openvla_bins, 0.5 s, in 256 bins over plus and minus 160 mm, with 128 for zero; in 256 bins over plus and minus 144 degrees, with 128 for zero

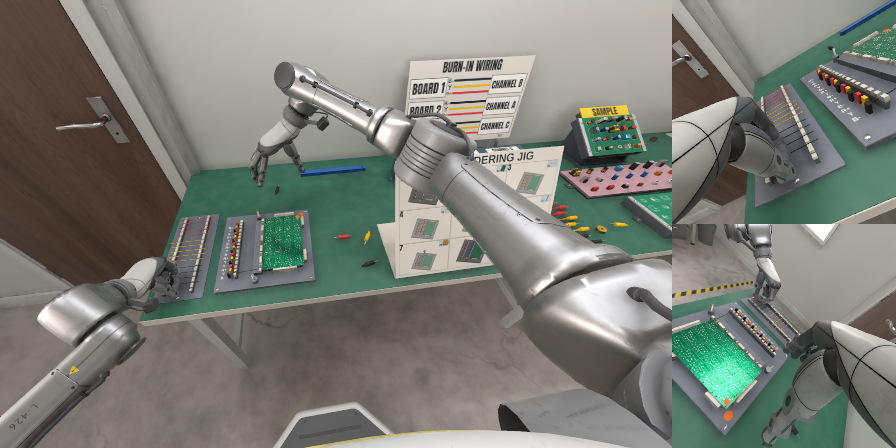R -151 -134 717, 0 67 74, -92 30 -27, 104, tips 9 -10 133, 25 112 135, 7 113 135, -11 113 131. L -401 154 658, 10 50 86, 18 84 -51, 0, tips 19 -47 120, 20 -55 121, 7 -47 77, -11 -44 68. Base. Camera 598, 0 -66 -75

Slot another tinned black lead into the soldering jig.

128 128 128 128 128 128 255 128 128 128 128 128 128 128 128 128 128 128 128 141 111 118 127 128 128 0 126 142 136 125 116 138 128 128 126 128 127 125 128 128 128
